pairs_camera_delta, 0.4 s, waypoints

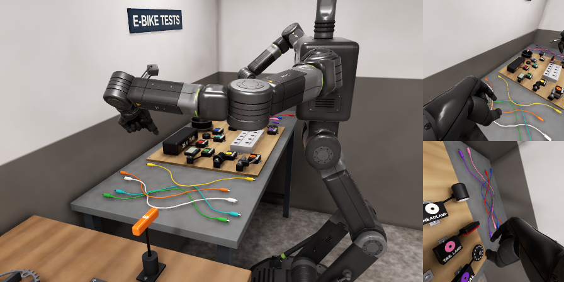R 252 -190 1785, 46 84 30, 0 -34 94, 10, tips 15 29 124, 16 64 125, 6 44 75, -10 40 66, -21 39 60. L -178 -35 969, 46 63 62, 62 26 -74, 10, tips 15 -29 125, 15 -64 126, 6 -44 74, -10 -40 66, -21 -39 60. Base. Camera 1421, -2 -94 -35

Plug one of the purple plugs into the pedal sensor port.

R: position x=+98 y=+24 z=+118 rotation rx=+0.6 ry=+23.1 rz=+5.6 grip=+1 index index_x=+0 index_y=+1 index_z=+0 middle middle_x=+0 middle_y=+0 middle_z=+0 ring ring_x=+0 ring_y=+0 ring_z=+0 little little_x=+0 little_y=+0 little_z=+0 | L: position x=+0 y=+0 z=+0 rotation rx=+0.0 ry=+0.0 rz=-0.1 grip=+1 thumb thumb_x=+0 thumb_y=+0 thumb_z=+0 index index_x=-1 index_y=+0 index_z=+0 middle middle_x=+0 middle_y=+0 middle_z=+0 little little_x=+1 little_y=+0 little_z=+0 | base forward=+0 left=+0 turn_left=+0.0
